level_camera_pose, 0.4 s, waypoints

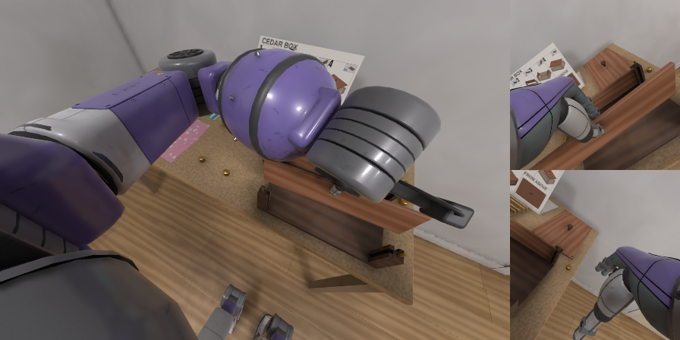R 442 272 45, 0 100 0, 48 0 88, 96, tips 15 -12 123, 21 106 124, 4 106 125, -13 107 122. L 164 295 174, 4 100 -1, -54 1 -84, 3, tips 15 -36 125, 21 -54 126, 4 -53 125, -13 -51 122. Base. Head 29 54. Camera 518, 0 81 58, 100 0 0
R611568261500600500548500588096t500500500i500500500m500500500r500500500 L541574293504600499446501416003t500500500i500500500m500500500r500500500 B500500500 E500500

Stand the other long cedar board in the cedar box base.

L542580287504600498446500416000t500478492i499514494m500503499r501504498
